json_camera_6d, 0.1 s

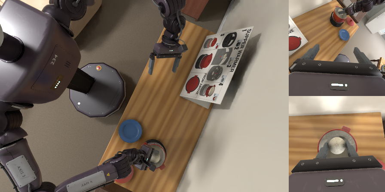R 53 325 943, 55 29 79, -37 93 -9, 54. L 82 -115 801, -15 78 61, -92 13 -38, 110. Camera 1099, 0 -9 -100
{"right": {"position": [0.053, 0.325, 0.943], "rotation": [0.753, 0.243, -0.611, -0.368, 0.926, -0.086], "gripper": 0.054}, "left": {"position": [0.082, -0.115, 0.801], "rotation": [0.374, 0.618, -0.692, -0.916, 0.128, -0.381], "gripper": 0.110}}

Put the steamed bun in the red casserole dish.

{"right": {"position": [0.053, 0.327, 0.969], "rotation": [0.752, 0.241, -0.614, -0.366, 0.927, -0.085], "gripper": 0.051}, "left": {"position": [0.082, -0.115, 0.801], "rotation": [0.373, 0.618, -0.692, -0.916, 0.128, -0.380], "gripper": 0.110}}
